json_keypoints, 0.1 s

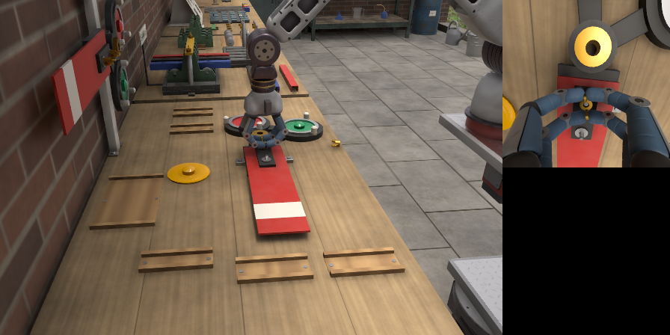R 902 -17 39, -1 0 -100, -99 -14 1, 0, tips 18 -9 130, 18 7 130, -18 9 131, -18 -7 130. Base. Camera 1018 1017 522, -7 -88 -47, -100 9 -1
{"arm": {"points": [902.5, -17.1, 158.6, 911.8, -15.5, 38.6, 892.0, -18.4, 38.7], "thumb": [18.4, -9.1, 129.9], "index": [18.4, 6.9, 130.1], "middle": [-18.4, 8.7, 130.6], "ring": [-18.4, -7.3, 130.0]}, "base": [0.0, 0.0, 0.000]}

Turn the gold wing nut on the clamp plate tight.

{"arm": {"points": [903.5, -17.2, 171.4, 913.3, -14.1, 51.3, 892.5, -19.0, 51.4], "thumb": [18.4, -9.6, 129.4], "index": [18.4, 7.7, 130.0], "middle": [-18.4, 8.7, 130.7], "ring": [-18.4, -8.3, 129.7]}, "base": [0.2, 0.0, 0.000]}
